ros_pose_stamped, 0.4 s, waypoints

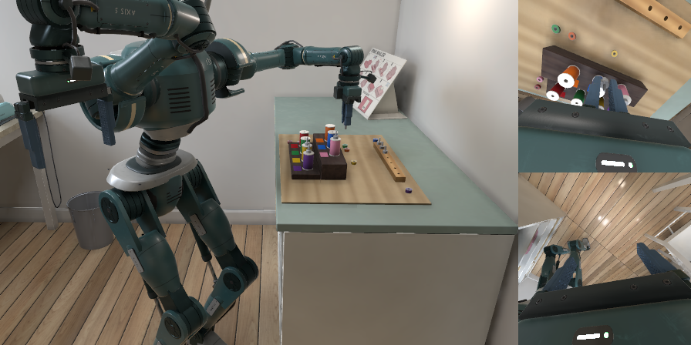R 340 -486 338, 0 0 -100, 0 -100 0, 110. L 364 453 155, 1 0 -100, 70 -71 0, 16. Base. Camera 934 -822 568, -54 74 -40, 81 59 0
right_pose: {position: {x: 0.3398, y: -0.4860, z: 0.3381}, orientation: {x: 1.000, y: 0.000, z: 0.000, w: 0.000}}
right_gripper: {position: 0.1100}
left_pose: {position: {x: 0.3645, y: 0.4531, z: 0.1551}, orientation: {x: 0.926, y: 0.378, z: 0.004, w: 0.000}}
left_gripper: {position: 0.0158}
base: {forward: 0.0000, left: 0.0000, turn_left: 0.000}

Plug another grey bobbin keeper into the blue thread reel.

right_pose: {position: {x: 0.3399, y: -0.4858, z: 0.3381}, orientation: {x: 1.000, y: 0.000, z: 0.000, w: 0.000}}
left_pose: {position: {x: 0.3305, y: 0.4296, z: 0.1591}, orientation: {x: 0.926, y: 0.378, z: 0.000, w: 0.002}}
left_gripper: {position: 0.0109}
base: {forward: -0.0001, left: 0.0002, turn_left: 0.000}
